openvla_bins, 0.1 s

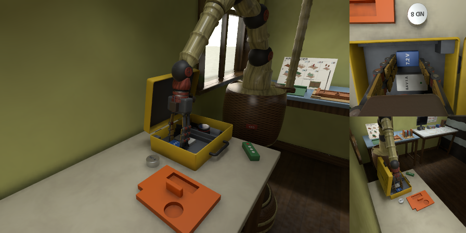R 12 96 783, -6 97 25, -77 -20 60, 55. Base. Camera 454, -2 -92 -38

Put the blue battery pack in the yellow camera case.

128 130 129 128 128 128 89 128 128 128
